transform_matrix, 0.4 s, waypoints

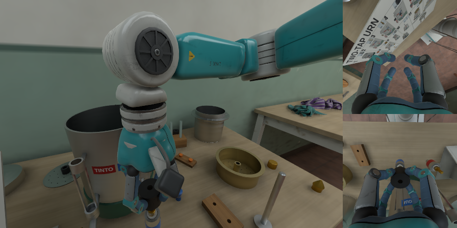R 314 -99 193, 0 0 -100, 79 61 0, 34, tips 0 -23 123, 24 0 123, 0 24 123, -23 0 123. L 354 353 332, 0 -1 -100, -10 -100 1, 30, tips 0 22 123, 22 0 123, 0 -22 123, -22 0 123. Base. Camera 156 -47 395, 80 -48 -35, -51 -86 0
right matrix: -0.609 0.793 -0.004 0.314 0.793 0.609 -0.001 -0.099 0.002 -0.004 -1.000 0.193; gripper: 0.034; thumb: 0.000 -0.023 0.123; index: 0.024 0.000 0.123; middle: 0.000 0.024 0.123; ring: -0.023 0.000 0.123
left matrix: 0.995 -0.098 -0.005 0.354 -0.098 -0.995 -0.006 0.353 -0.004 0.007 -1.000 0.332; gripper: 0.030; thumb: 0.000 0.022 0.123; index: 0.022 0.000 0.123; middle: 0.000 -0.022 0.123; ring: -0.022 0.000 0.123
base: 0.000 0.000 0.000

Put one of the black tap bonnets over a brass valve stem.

right matrix: -0.609 0.793 -0.005 0.317 0.793 0.609 0.000 -0.100 0.003 -0.004 -1.000 0.183; gripper: 0.018; thumb: 0.000 -0.013 0.119; index: 0.009 0.000 0.117; middle: 0.001 0.009 0.117; ring: -0.010 0.000 0.118
left matrix: 0.995 -0.099 -0.005 0.354 -0.099 -0.995 -0.006 0.353 -0.004 0.007 -1.000 0.332
